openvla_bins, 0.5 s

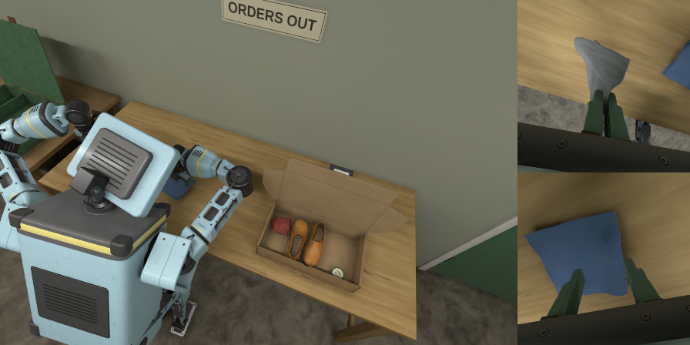R -370 46 1207, -14 56 81, 86 48 -18, 53. L -675 -95 1079, -6 61 79, 97 23 -11, 4. Base. Camera 1071, 6 -60 -79

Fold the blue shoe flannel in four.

130 132 131 128 128 128 123 127 132 121 128 126 126 9 128 128 128
